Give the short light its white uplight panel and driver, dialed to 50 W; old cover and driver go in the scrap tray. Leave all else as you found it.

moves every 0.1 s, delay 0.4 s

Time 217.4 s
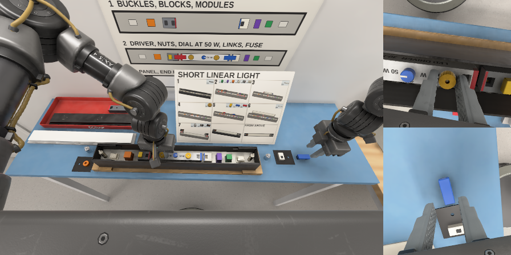C557 R616643318500600500498500400031e653544280 L475644313500600500400500510031e430537332 E500557

L500500500500443500500
L500499500500443500500
L500500500500443500500
L499500500500443500500e497502500
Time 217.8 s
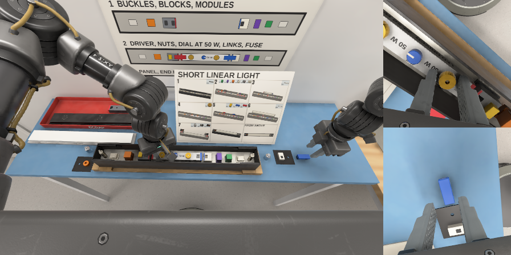C557 R616643318500600500498500400031e653544280 L475644313500600500415500448028e429539332 E500557

L500500500500443500500
L500500500500443500500
L500500500500442500500
L499500500500443500500e500503499
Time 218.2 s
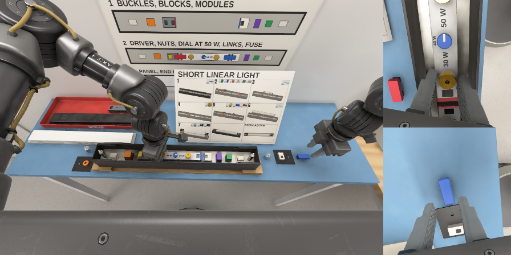C556 R616643318500600500498500400031e653544280 L475643313500600500481500402028e428540332 E500557

L500500500501443500500
L500500499500443500500
L501499499500444500500
L500500500500443501500
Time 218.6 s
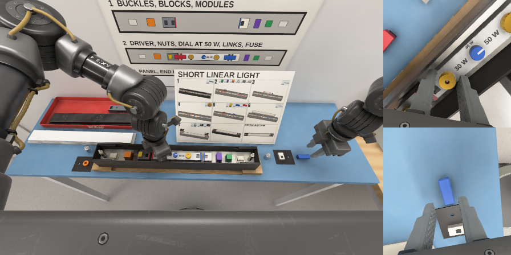C556 R616643318500600500498500400031e653544280 L475643313500600499560500420028e426542332 E500557

L500500500500443500500e500503500
L500500500500443500500
L499500500500443500500
L499501500500443500500e499504500
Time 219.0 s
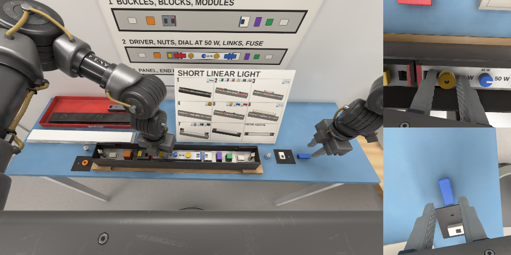C556 R616642318500600500498500400031e653544280 L475642313500600500599500489028e426542332 E500557

Re500503499 L500500500500443500500
L500500500500443500500
L500500500500443500500
L500499500500442500500e500502500
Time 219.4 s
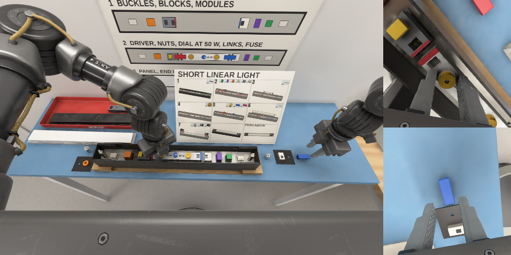C556 R616643318500600500498500400031e653544280 L475643313500600500575500566028e425545332 E500557

L500500499500443500500
L500500500500443500500
L500500500500443500500
L500500500500448500484e499503500
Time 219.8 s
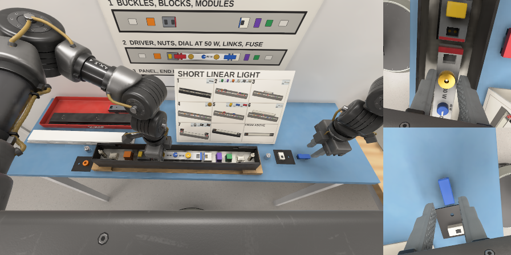C556 R616643318500600500498500400031e653545280 L475643313500600500502500600028e424546331 E500557

L500500500500469500500
L500500500500496500500
L500500500500525500500
Re500501500 L500500499500546500500e501495500
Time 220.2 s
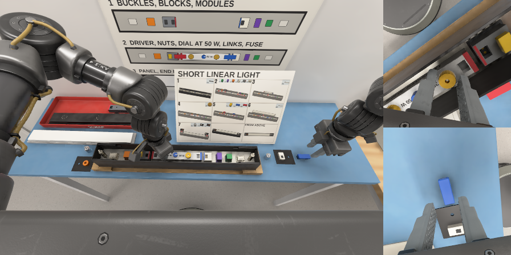C556 R616643318500600500498500400031e653545280 L475643313500600500422500563028e424548331 E500557

L500500499500555500500
L500500500500557500500
L500500500500557500500
L499500500500557500500e502495501
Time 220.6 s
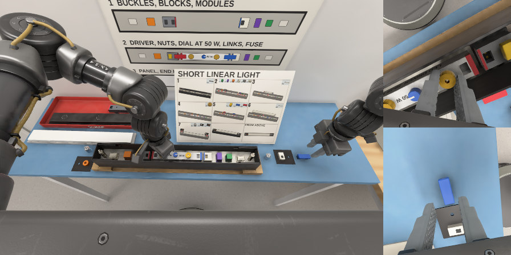C556 R616643318500600500498500400031e653545280 L475643314500600500432500574020e424548331 E500557

L499500500500557500500
L499500500500557500500
L499500500500557500500
L500500500500557500500e505495500
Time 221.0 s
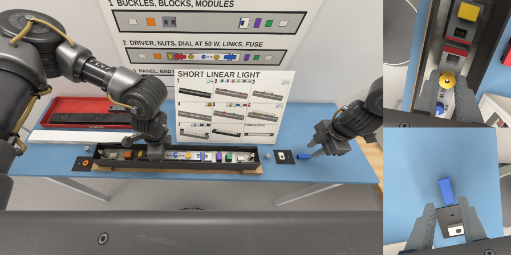C556 R616643318500600500498500400031e654545280 L475643313500600500508500600020e424547332 E500557

L500500501500557500500
L500499501500557500500
L500499501500557500500
L500499501500557500500e505494500
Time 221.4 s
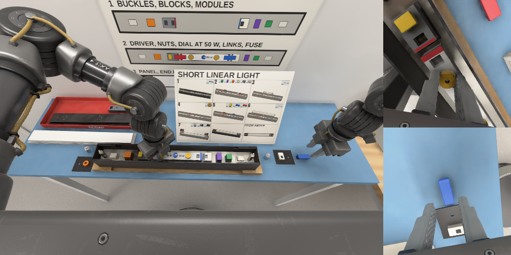C556 R616643318500600500498500400031e653545280 L475644313500600500579500562020e424546332 E500557

L500499501500557500500
L500499501501557500500
L501499501501557500500e505495500
L501499501500557500500
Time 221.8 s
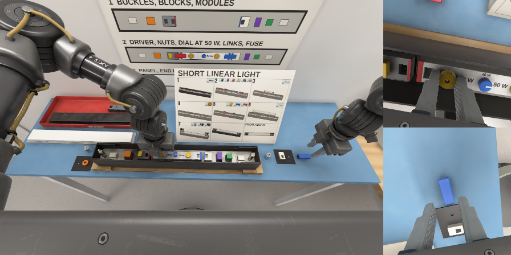C556 R616642318500600500498500400031e654545280 L475643313500600499599500484020e425543332 E500557

L501499501500557500500
L501499500500558500500e504495500
L501499500500557499500
L501499500500557499500e501494500
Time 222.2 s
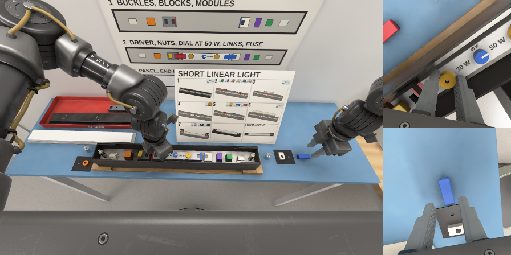C556 R616642318500600500498500400031e654545280 L475643313500600500555500417020e427541332 E500557

L501499500500557499500
L501499500500557500500
L501499500500557500500e504494500
L501499500500557500500
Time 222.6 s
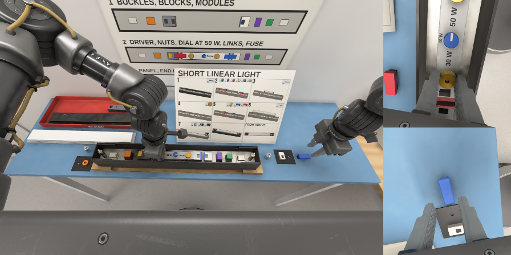C557 R616642318500600500498500400031e654545280 L475643313500600500475500403020e428540332 E500557

L501499499500557500500
L501499499500553500500
L500499499500534500500
L500499499500513500500
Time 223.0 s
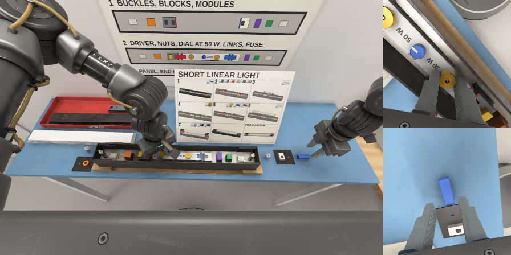C557 R616643318500600500498500400031e654545280 L475644313500600500412500452020e429539332 E500557

hold
hold
L500499499500497500515
L500499499500491500507
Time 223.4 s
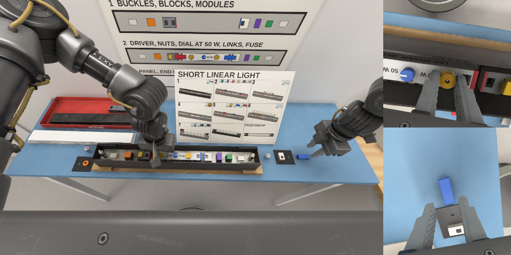C557 R616643318500600500498500400031e654545280 L475644313500600500401500511020e430538332 E500557

L500499499500473500500e500499500
L500500500500455500500
L500500500500445500500
L499500500500443500500e498503500
L500500500500443500500
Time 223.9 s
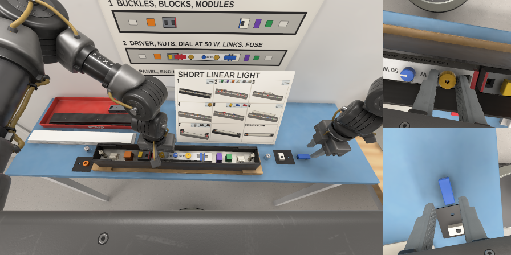C557 R616643318500600500498500400031e654545280 L475644313500600500400500506032e430538332 E500557

L500500500500443500500
L500500500500443500500
L499500500500443500500e497502500
L500500500500443500500
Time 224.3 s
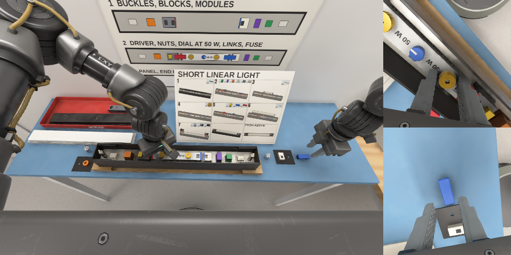C557 R616643318500600500498500400031e653545280 L475643313500600500421500439027e429539332 E500557

L500500500500443500500
L500500500500443500500
L500500500500443500500e497502500
L500500500500444500500
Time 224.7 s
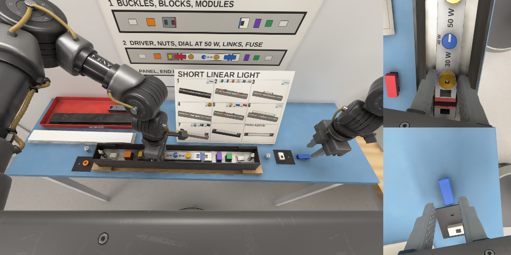C556 R616643318500600500498500400031e653545280 L475643313500600500492500400027e428540332 E500557

L500500500500444500500
L500500499500443500500
L500500500500443501500e500503500
L500500500500443501500
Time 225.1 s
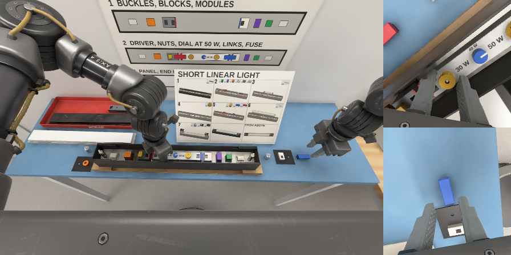C556 R616643318500600500498500400031e653545280 L475643313500600500568500427027e426542332 E500557

L500500500500443500500
L500500499500443500500e499502499
L499500500500444500500
L500500500500443501500
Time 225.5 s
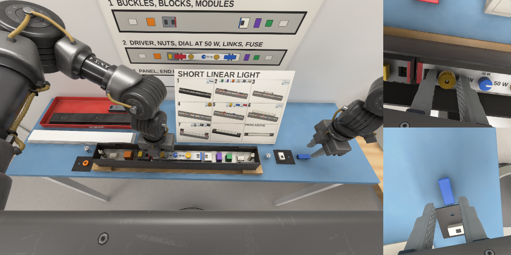C556 R616643318500600500498500400031e654545280 L475643313500600500600500500027e425544332 E500557

L500500500500444501500
L500500500500444500500
L499500500500443500500e498502500
L500500500500443500500
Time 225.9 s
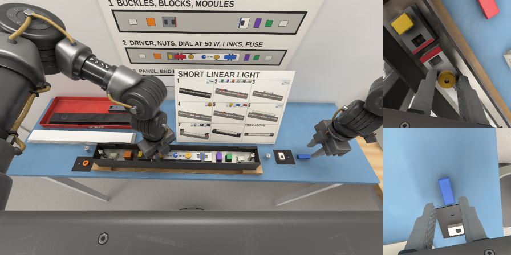C556 R616643318500600500498500400031e654545280 L475643313500600500568500574027e425545332 E500557

L500499500500443500500
L500500500500443500500
L500500500500447500484e499502500
L500500500500469500500
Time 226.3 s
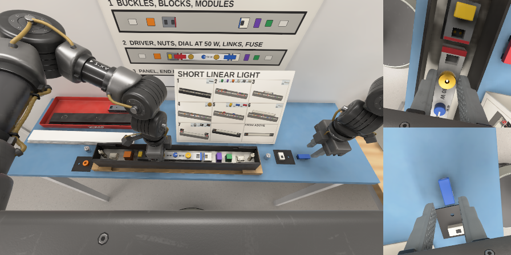C557 R616643318500600500498500400031e653545280 L475643313500600500492500600027e424547331 E500557

L500500499500495500500
L500500499500525500500
L500500499500546500500
L500500500500556500500
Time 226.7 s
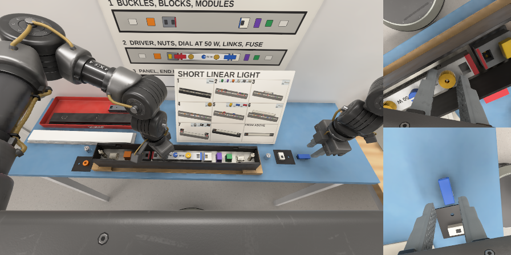C556 R616643318500600500498500400031e654545280 L475643313500600500419500558027e423548331 E500557

L500500500500557500500e504493501
L500500500500557500500
L500500500500556500500
L500500500500557500500
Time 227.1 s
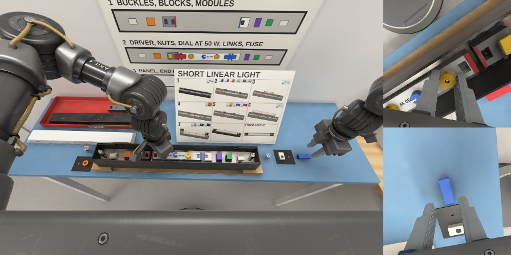C557 R616642318500600500498500400031e654545280 L475643313500600500441500580021e423548331 E500557

L500500500500557500500
L500500500500557500500e502495501
L500500500500557500500
L500500501500556500500
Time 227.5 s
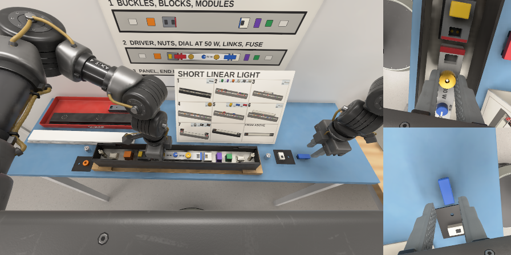C556 R616643318500600500498500400031e654545280 L475643313500600500519500598021e425546332 E500557

L500499501500556500500
L500499501500557500500e503494500
L500499501500558500500
L500499501500557500500
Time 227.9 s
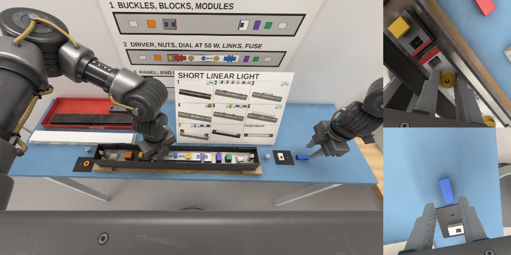C556 R616645318500600500498500400031e653546281 L475645313500600500585500552021e425547332 E500557

L500499501500557500500e503495500
L501499501500557499500
L501499501500557499500e501494500
L501499500500556500500
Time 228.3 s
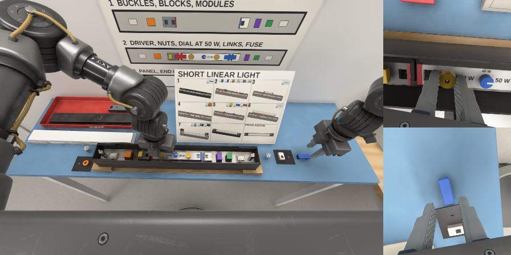C556 R616643318500600500498500400031e654545280 L475643313500600500596500473021e426543332 E500557

L501499500500557500500
L501499500500557500500e502495500
L501499500499557500500
L501499500499556500500
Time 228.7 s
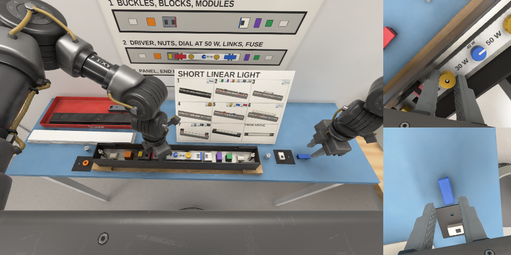C556 R616643318500600500498500400031e654545280 L475644313500600500545500411021e427542332 E500557

L501499500499557500500e502494500
L501499500499557500500
L501499500500558500500
L501499499500558500500e503494500
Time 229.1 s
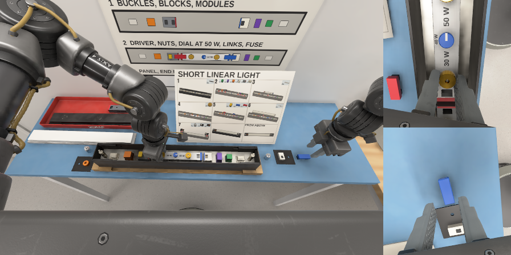C556 R616643318500600500498500400031e654545280 L475643313499600500465500406021e428540332 E500557

L501499499500553500500
L500499499500533500500
L500499499499513500500
hold
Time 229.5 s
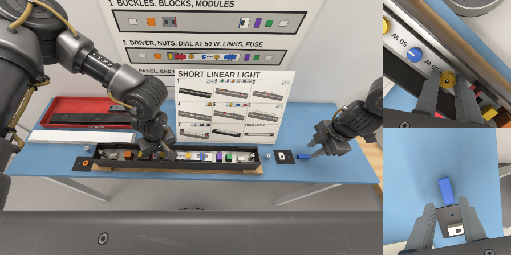C557 R616643318500600500498500400031e654545280 L475643313500600500404500473021e430538332 E500557

L500499499500500500500
hold
hold
L500499499500497500515
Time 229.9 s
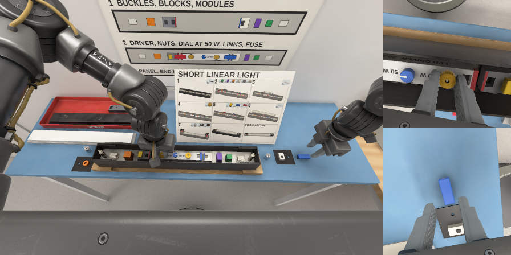C557 R616643318500600500498500400031e654545280 L475643313500600500401500512021e430537332 E500557

L500500499500491500507
L500500499500473500500
L500500500500455500500e499502500
L500500501500446500500
L499500500500444500500
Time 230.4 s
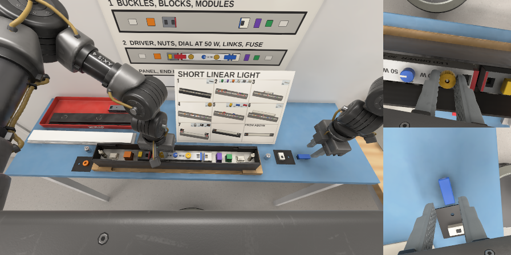C557 R616643318500600500498500400031e654545280 L475643313500600500400500509025e430537331 E500557

L499500500500442500500
L500500500500443500500e499502500
L500500500500443500500
L500500500500444500500
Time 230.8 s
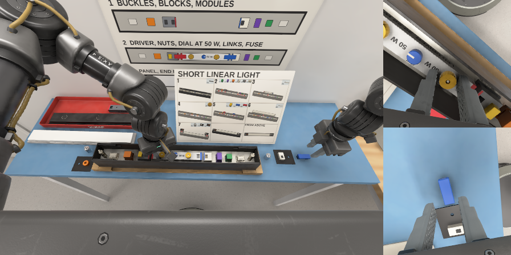C556 R616643318500600500498500400031e653545280 L475643313500600500415500448028e429538332 E500557

L500500500500443500500
L500500500500443500500e499502500
L499500500500443500500
L500500500500443500500
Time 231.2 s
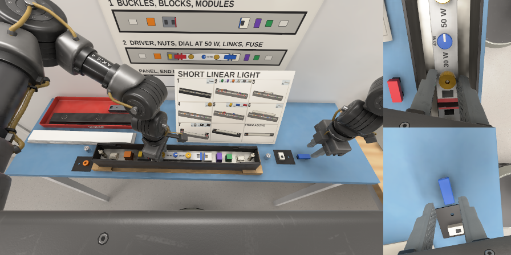C556 R616643318500600500498500400031e653545280 L475643313500600500481500402028e428540332 E500557

L500500499500443501500
L500500500500443501500
Re500500499 L500500500500443500500e499502500
L500500500500443500500
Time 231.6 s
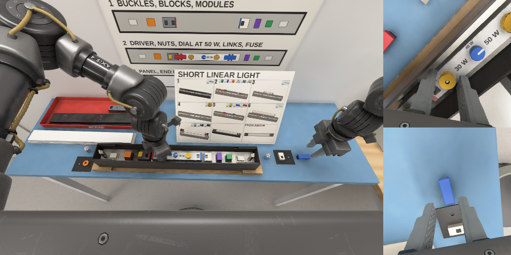C556 R616643318500600500498500400031e653545280 L475644313500600500559500420028e427542332 E500557

L500499500500444500500
L500500499500443500500
L500500500500443500500e500503500
L500500500500444501500
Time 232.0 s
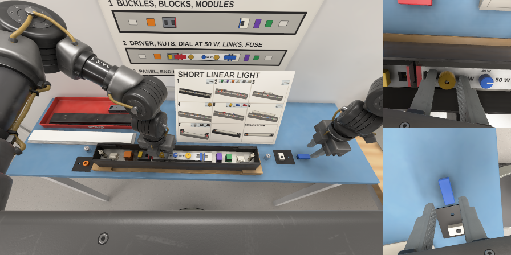C557 R616643318500600500498500400031e653545280 L475644313500600500599500490028e426544332 E500557

L500500500500443500500
L500500500500443500500
L499500500500443500500e499502500
L499500500500443500500
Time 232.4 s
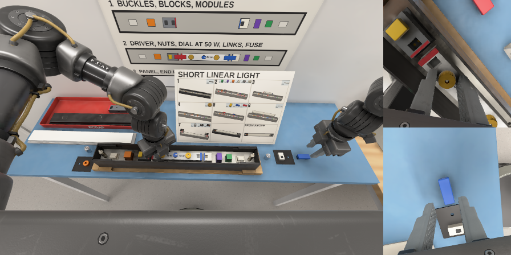C557 R616643318500600500498500400031e654546280 L475644313500600500575500566028e425546332 E500557

L500500500500443500500
L500499500500443500500
L500500500500443500500e500502500
L500500499500447500484
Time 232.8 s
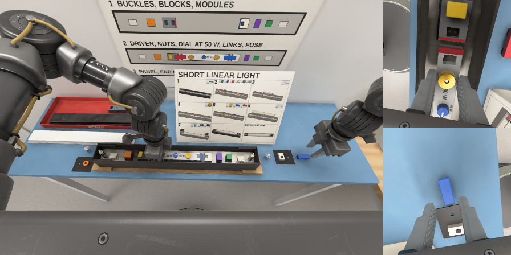C556 R616643318500600500498500400031e654545280 L475644313500600500502500600028e424547331 E500557

L500500499500469500500
L500500499499496500500
L500500500499523500500
L500500500500541500500
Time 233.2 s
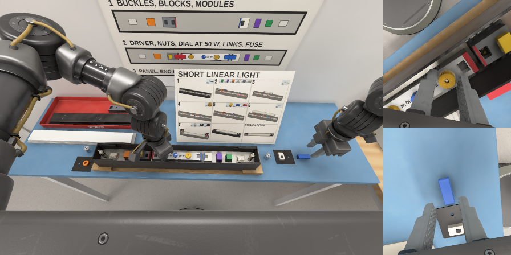C556 R616643318500600500498500400031e654545280 L475644313500600501422500563028e424548331 E500557

L500500500500550500500
L500500500500552500500e502494501
L500500500500551500500
L500500500500551500500
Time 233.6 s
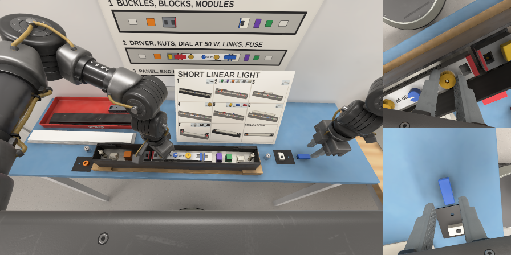C556 R616643318500600500498500400031e653545280 L475643313500600500431500572020e423549331 E500557

L500500500500551500500
L500500500500551500500e503496501
L500500500500551500500
L500500500500551500500
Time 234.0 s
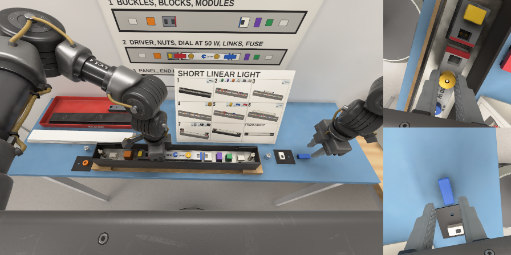C556 R616642318500600500498500400031e653545280 L475643313500600500498500600020e424546332 E500557

L500500500500551500500
L500500500500552500500e503494500
Re500501500 L500500500500551500500
L500500500500551500500
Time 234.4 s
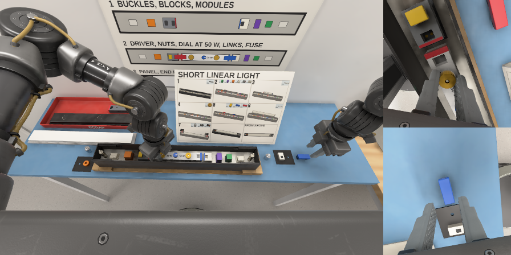C556 R616643318500600500498500400031e653545280 L475644313500600500566500575020e425546332 E500557

L500500500500551500500
L500500500500550500500
L500500500500545500500
L500500500500538500500e503496500
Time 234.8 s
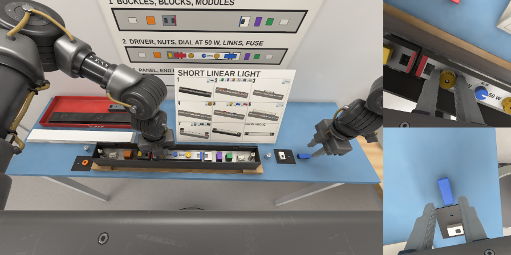C556 R616642318500600500498500400031e654545280 L475643313500600500600500510020e426543332 E500557

L500500500500535500500
L500500500500535500500
L500500500500535500500
L501500500500535500500
